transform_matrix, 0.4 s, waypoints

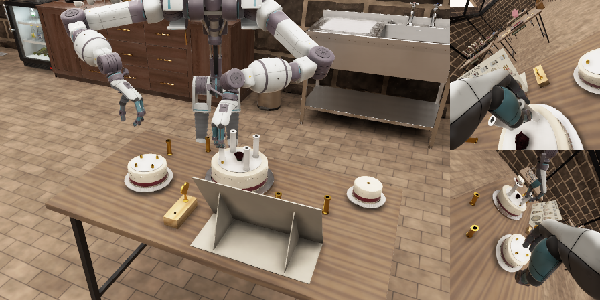R 573 -337 997, 24 -13 -96, 50 87 1, 62, tips 21 17 153, 30 98 154, 6 99 155. L 706 60 962, 0 1 -100, -98 22 0, 13, tips 23 -40 153, 30 -74 155, 6 -74 154. Base. Camera 2110 132 1750, -86 -3 -51, -3 100 -1
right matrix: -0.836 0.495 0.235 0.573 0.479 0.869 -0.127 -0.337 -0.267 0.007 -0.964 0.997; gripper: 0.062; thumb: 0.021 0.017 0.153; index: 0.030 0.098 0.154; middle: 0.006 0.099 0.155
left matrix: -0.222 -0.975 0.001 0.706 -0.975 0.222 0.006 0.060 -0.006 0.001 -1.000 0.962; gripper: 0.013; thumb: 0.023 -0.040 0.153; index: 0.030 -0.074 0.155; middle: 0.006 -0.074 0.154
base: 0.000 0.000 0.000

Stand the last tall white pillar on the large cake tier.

right index: 0.030 0.099 0.154
left matrix: -0.221 -0.975 0.000 0.706 -0.975 0.221 0.006 0.059 -0.005 0.001 -1.000 0.952; gripper: 0.000; thumb: 0.024 -0.052 0.150; index: 0.029 -0.065 0.152; middle: 0.006 -0.071 0.153
